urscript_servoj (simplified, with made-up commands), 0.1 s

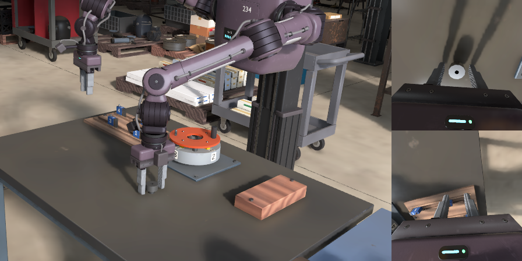R joints 117 40 -131 89 -67 21 -40, 541 -274 142, 0 0 -100, -7 -100 0, 32. L joints 91 20 -122 55 -64 18 39, 615 212 18, 0 0 -100, -100 0 0, 52. Torso joints 769. Base. Camera 1352 1205 660, -62 -70 -36, -77 64 8
right: servoj([2.0439, 0.6926, -2.2816, 1.5518, -1.1777, 0.3600, -0.7011])
right: rq_move(181)
left: servoj([1.5869, 0.3409, -2.1261, 0.9515, -1.1125, 0.3168, 0.6821])
left: rq_move(134)
set_torso([0.769])
set_base([0.000, 0.000, 0.0000])

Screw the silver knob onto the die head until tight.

left: servoj([1.5879, 0.3437, -2.1253, 0.9559, -1.1133, 0.3153, 0.6829])
left: rq_move(227)
set_base([0.000, 0.000, -0.0001])
